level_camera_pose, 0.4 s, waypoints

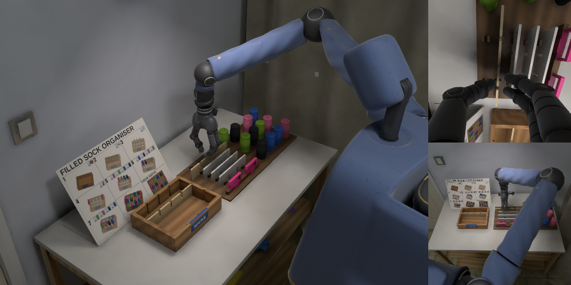R -37 1070 1528, 1 100 -1, 81 -1 -58, 15, tips 0 -20 176, 15 18 178, -15 18 178. Base. Camera 1960, 0 56 83, 100 0 0
R491768632501600499581499442015t500500500i500500500m500500500 B500500500

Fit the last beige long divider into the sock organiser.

R494771639501600499581499442016t500501500
